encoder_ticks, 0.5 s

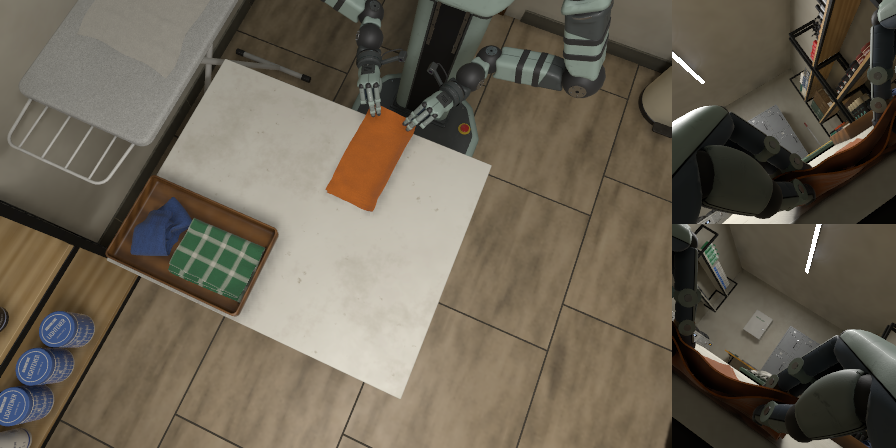R joints 3 43 86 118 -71 -6 -152, 318 -73 25, 71 43 -56, 60 6 80, 0, tips 13 30 105, 20 40 105, 6 41 107, -8 35 48. L joints 4 34 86 114 -71 -4 -156, 319 16 25, 70 -45 -55, -60 5 -80, 0, tips 11 -28 106, 20 -38 104, 5 -41 106, -8 -34 48. Torso joints 760. Base. Camera 885 79 1065, -24 -11 -96, -41 91 -1
2083,2543,3032,3386,1236,1975,319,0,13,30,105,20,40,105,6,41,107,-8,35,48,2095,2430,3023,3342,1240,2001,269,0,11,-28,106,20,-38,104,5,-41,106,-8,-34,48,760,0,0,2048

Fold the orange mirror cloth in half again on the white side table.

2183,2643,3064,3578,1366,2257,340,0,15,51,97,17,32,101,4,30,100,-8,35,48,2220,2540,3061,3541,1413,2305,319,0,15,-52,97,16,-29,100,4,-30,100,-9,-36,46,760,0,0,2048
